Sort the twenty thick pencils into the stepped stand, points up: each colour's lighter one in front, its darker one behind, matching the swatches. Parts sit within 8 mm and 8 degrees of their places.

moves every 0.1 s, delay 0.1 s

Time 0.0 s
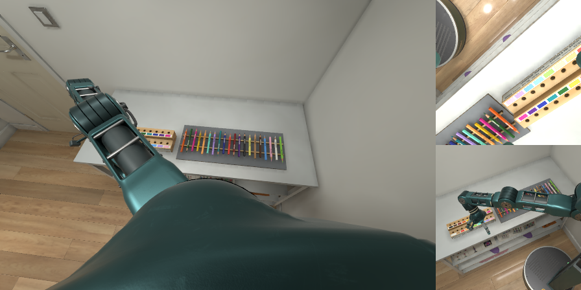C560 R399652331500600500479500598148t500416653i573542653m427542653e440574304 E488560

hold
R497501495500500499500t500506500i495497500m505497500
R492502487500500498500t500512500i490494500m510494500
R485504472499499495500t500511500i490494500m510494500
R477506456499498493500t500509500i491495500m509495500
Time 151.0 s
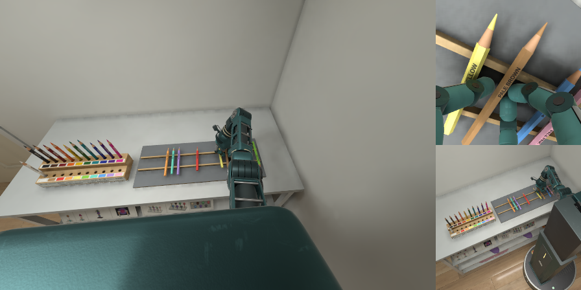C552 R515675368514599501599486508013t500474652i508504652m492504653e520611304 E585552

Rt500506500
hold
hold
Rt500503500
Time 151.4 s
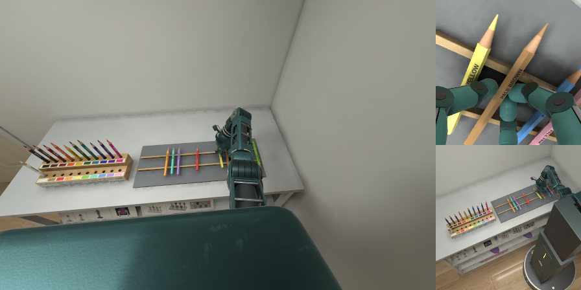C552 R515675368514599501599486508010t500479652i508505652m492505653e520611304 E585552

Rt500504500i499499501
Rt500505500m502499500
Rt500506499i498499501m502499499
Rt500506498i497498500m503498499
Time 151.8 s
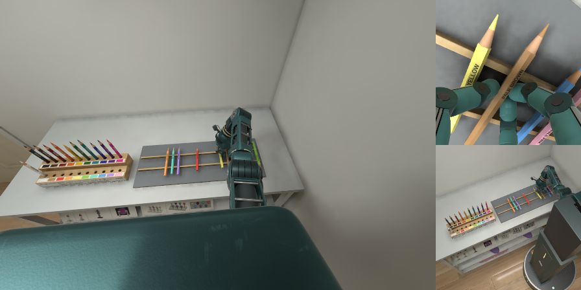C552 R515675368514599501599486508009t500481654i508505654m492505653e520611304 E585552

Rt500505497i497498498m503498498
Rt500504495i496498496m504498497
hold
hold
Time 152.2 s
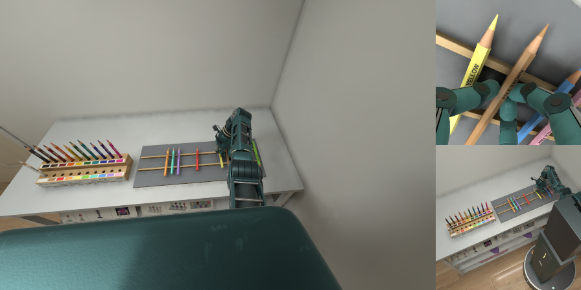C552 R515675368514599501599486508008t500481652i507504653m493504652e520611303 E585552

R499492500
R497484500501499501500
R490479502501497504500
R479479505501495509500
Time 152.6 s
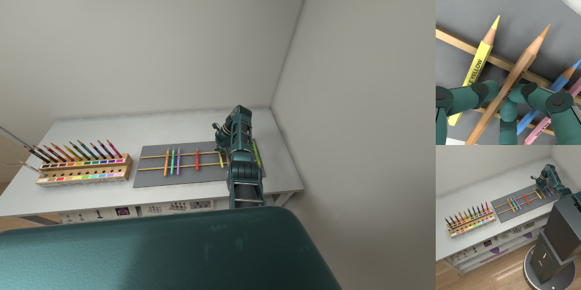C552 R513669369511599502599489510008t500481650i507504652m493504652e519611303 E585552

R462484509504490516500
R447491510506486523500
R440492509508485526500
R438491506510486527500
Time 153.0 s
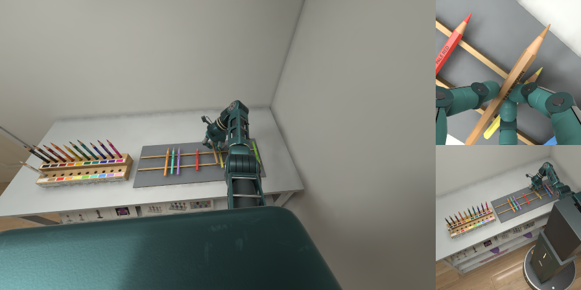C552 R491664373480597510594517529008t500481650i507504652m493504652e517605306 E585552

R437490502513487527500
R438489499515487526500
R438488495517488524500
R438487492518490523500
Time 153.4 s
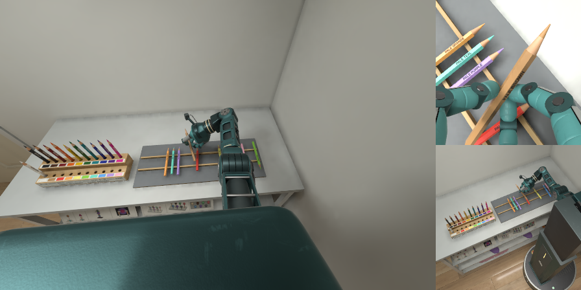C552 R466659374446582520578539549008t500481650i507504652m493504652e513606306 E585552

R439488487520491522500
R440488483522492521500
R441489478524494519500
R442489473525496518500
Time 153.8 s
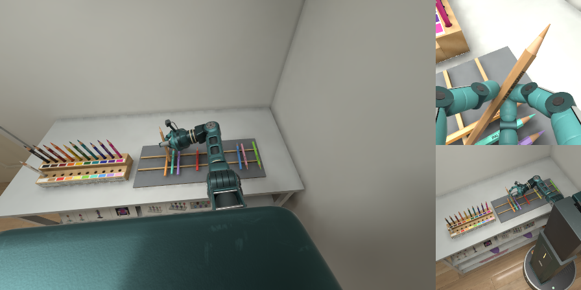C552 R435652366419548534555539574008t500481650i507504652m493504652e502621295 E585552

R445489468527498515500
R447489465528500513500
R452488463528501510500
R458488465526502508500
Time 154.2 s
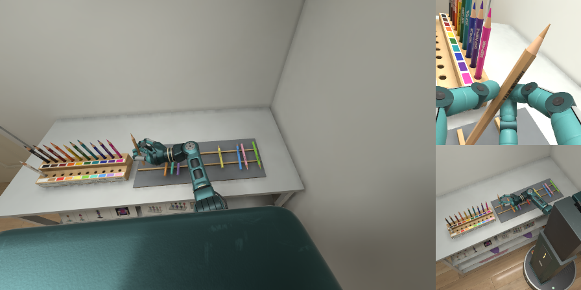C552 R411646352413514546548515586008t500481650i507504652m493504652e495634279 E585552

R470491474519503506500
R482495483512502503500
R492498492506501501500
R498499498
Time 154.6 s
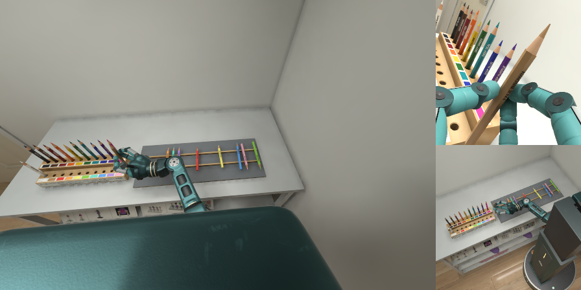C552 R402643344414500551551500586008t500481650i507504652m493504652e492638272 E585552

hold
R500500500500499500500
hold
hold
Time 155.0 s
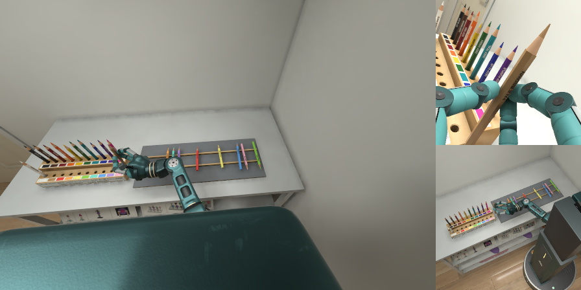C552 R402642344414499550550500586008t500481650i507504652m493504652e492638272 E585552

hold
B494500500
B484500500
B473500500
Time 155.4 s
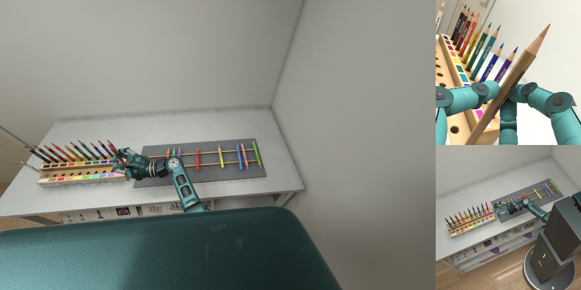C552 R401642344414499550550500586008t500481650i507504652m493504652e491638272 E585552

B463500500
B454500500
B447500500
B441500500
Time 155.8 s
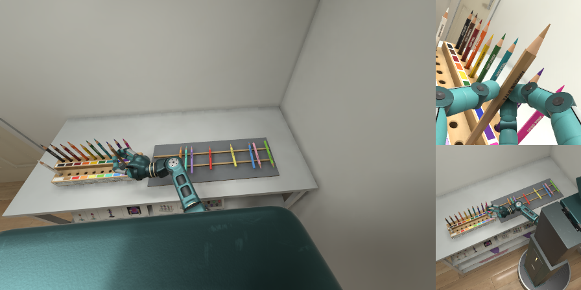C552 R402642344414499550550500586008t500481650i507504652m493504652e491638272 E585552

B437500500
B435500500
B435500500
B437500500
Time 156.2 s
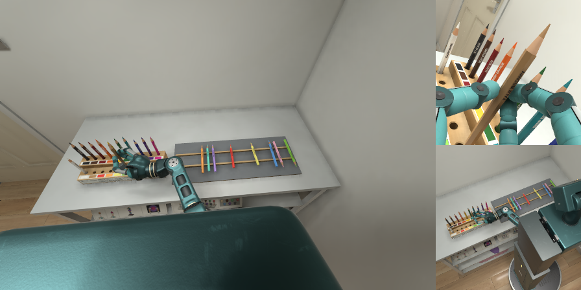C552 R402642344414500550550500586008t500481650i507504652m493504652e492638272 E585552

B442500500
B448500499
B455500499
B464500500
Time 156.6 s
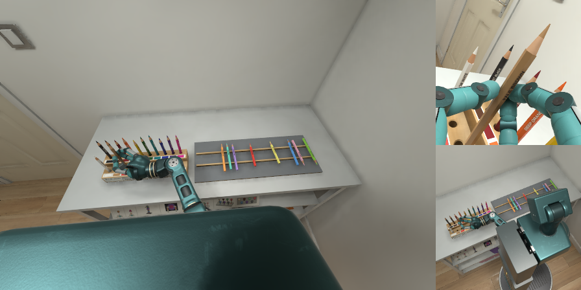C552 R402643344414500550550500586008t500481650i507504652m493504652e492638272 E585552

B474500500
B485500500
R503499500
hold
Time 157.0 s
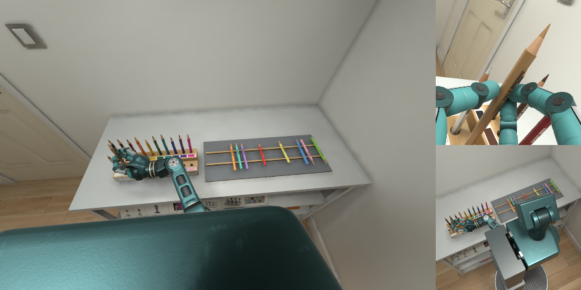C552 R402643344414500550550500586008t500481650i507504652m493504652e493638272 E585552

hold
hold
hold
hold
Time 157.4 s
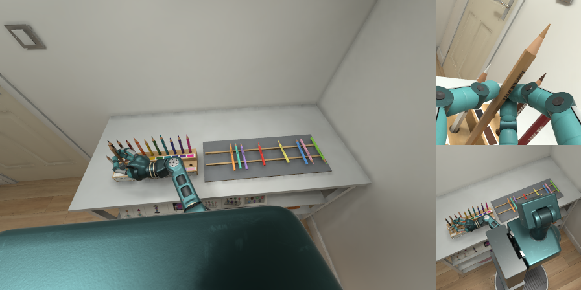C552 R402642344414499550550500586008t500481650i507504652m493504652e492638272 E585552

hold
hold
R499502499
R498505499
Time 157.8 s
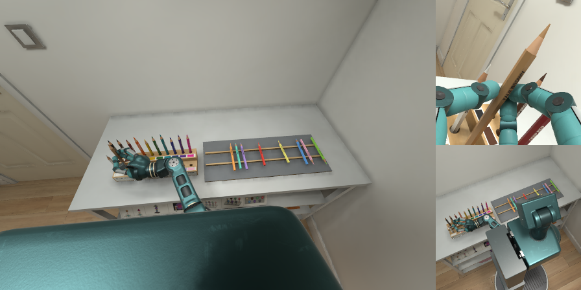C552 R402643344414499550550500586008t500481650i507504652m493504652e492638272 E585552

R498507499
R499507499
hold
hold
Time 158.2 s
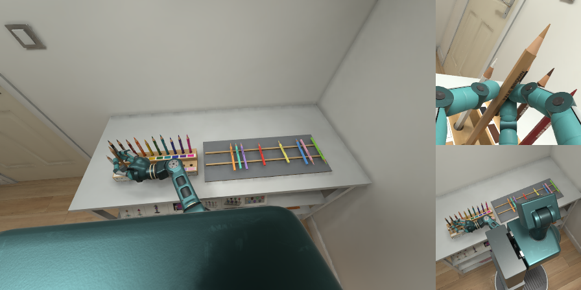C552 R401645343414499550550500586008t500481650i507504652m493504652e491638272 E585552

hold
R498502500499500499500
R497503501498500498500
R498504502
R499505501
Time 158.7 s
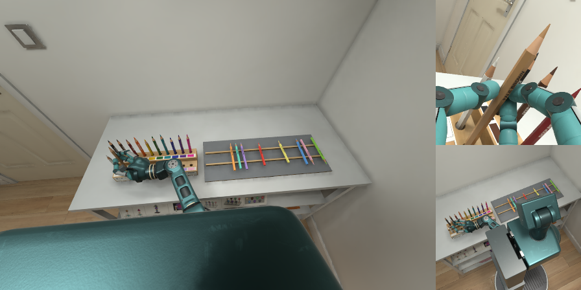C552 R400646344414501550550500586008t500481650i507504652m493504652e491638272 E585552

R500506500
R500507500
R500508500
R500510500
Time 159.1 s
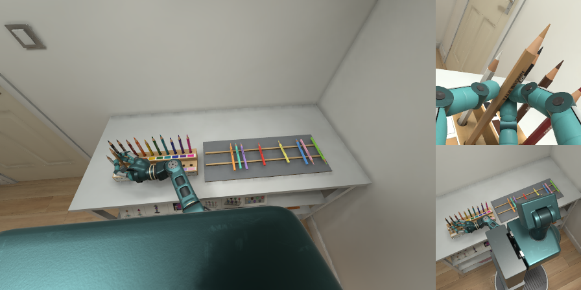C552 R400649344414502550550500586008t500481650i507504652m493504652e490637273 E585552

R500512500
R500513500
R500513500
R500511500
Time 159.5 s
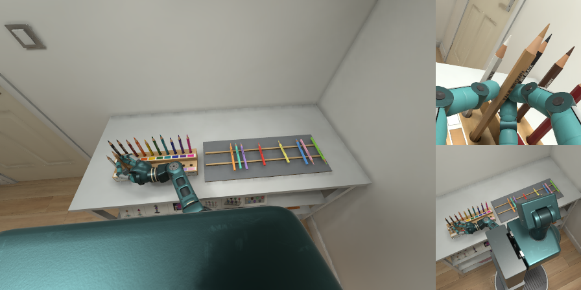C552 R400654344414502550550500586008t500481650i507504652m493504652e490636274 E585552

R501506499
hold
R500501500
hold
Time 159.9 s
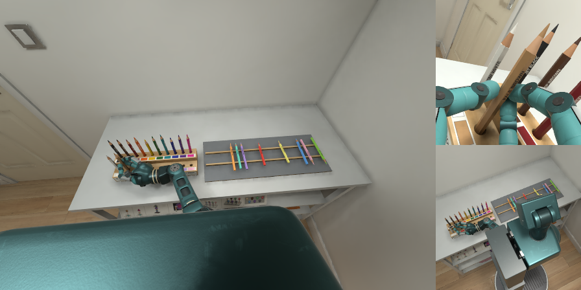C552 R400657344414502550550500586008t500481650i507504652m493504652e489636275 E585552

hold
Rt500497500i500500501m500500501
Rt500496500
Rt500495500m500500502
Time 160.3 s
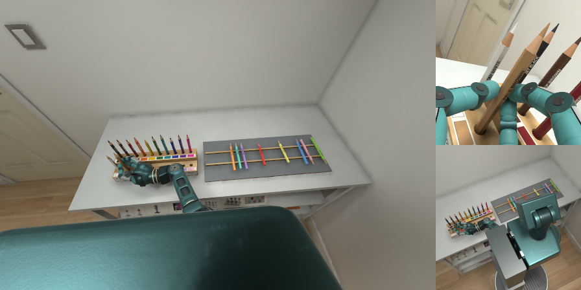C552 R400657344414502550550500586008t500480650i507504652m493504652e489635275 E585552

Rm500500501
Rt500499501m501500500
Ri499500499
Rt500500501m501500498
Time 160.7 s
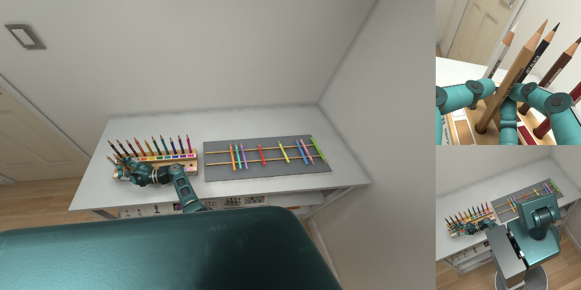C552 R400657344414502550550500586012t500475651i508505653m492504654e489635275 E585552

Rt500499501m500500499
hold
hold
R506499498
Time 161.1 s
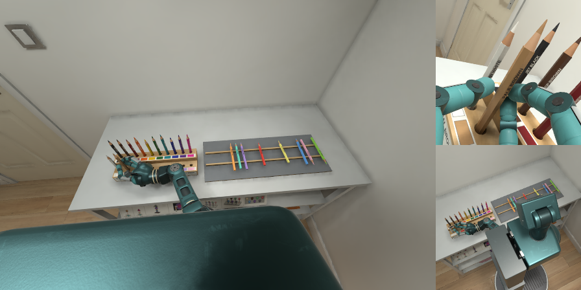C552 R400657344414502550550500586012t500475652i508504653m492505653e489635275 E585552

R512498495
R520496492
R528493491498500499500
R541491499491500496500
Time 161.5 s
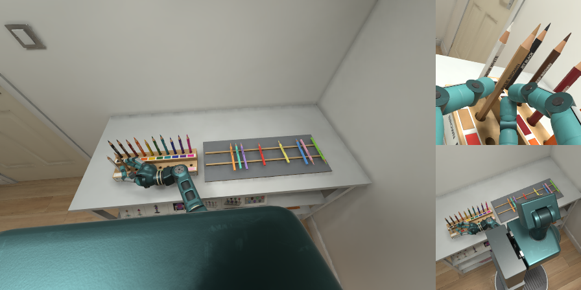C552 R409655341414503550550501586013t500474652i508504653m492505653e496641269 E585552

R551489508485501493500
R559493512481503489500
R563499512478506487500
R565502511477508485500
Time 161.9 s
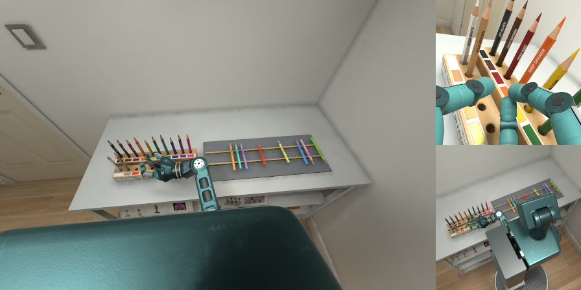C552 R430653344417526550554514583013t500474652i508504653m492505653e503644266 E585552

R566503509476510484500
R566501510475513482500
R565501512475514481500
R563502517475516480500
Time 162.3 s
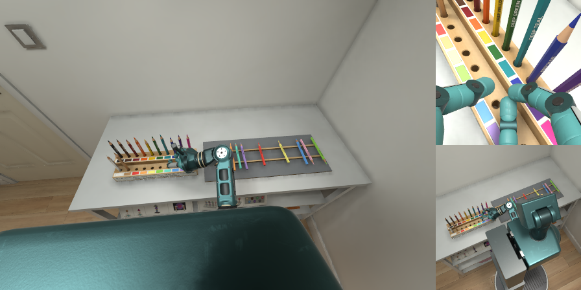C552 R463655349440566544574526562013t500475652i508504653m492505653e513642272 E585552

R560504522475518479500
R551506526476519478500
R541509528477519478500
R527511525479517479500
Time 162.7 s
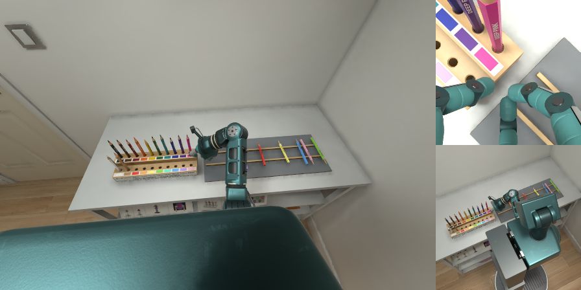C552 R487659359476593526594516530013t500475652i508504653m492505653e516631287 E585552

R515511521482514480500
R506511515486512481500
R501510510490510483500
R499507506493506487500
